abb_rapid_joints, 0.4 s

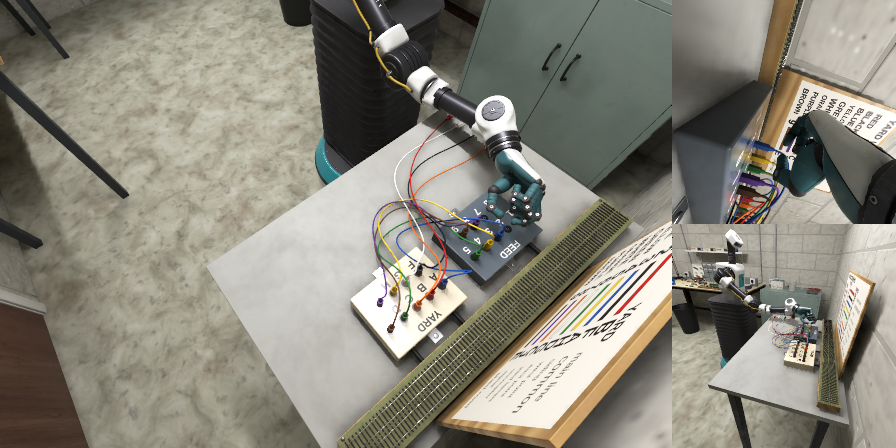R joints 53 0 50 -58 -36 -13, 764 -353 84, 34 -88 -34, 94 32 10, 5, tips 17 32 107, 18 62 108, 6 43 74, -10 41 63, -22 39 57. Torso joints 270. Base. Camera 829 -791 694, -40 26 -88, 62 78 -5
MoveAbsJ [53.2,0.4,49.6,-58.3,-36.4,-13.0], vmax, fine, tool0;
g_MoveTo 5.5;
Set_thumb [17.4,32.4,106.8];
Set_index [17.9,62.3,108.4];
Set_middle [6.0,43.5,74.1];
Set_ring [-10.0,41.0,63.2];
Set_little [-21.7,39.3,57.0];
Set_torso [269.6];
Set_base [0.0,0.0,0.0];

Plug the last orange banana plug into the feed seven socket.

MoveAbsJ [51.9,-3.8,71.0,-29.6,-62.8,-23.7], vmax, fine, tool0;
Set_thumb [17.3,31.8,107.5];
Set_index [17.9,62.0,107.6];
Set_middle [5.8,43.7,74.8];
Set_ring [-10.0,41.0,65.2];
Set_little [-21.3,39.3,59.1];
Set_base [0.1,0.2,0.0];
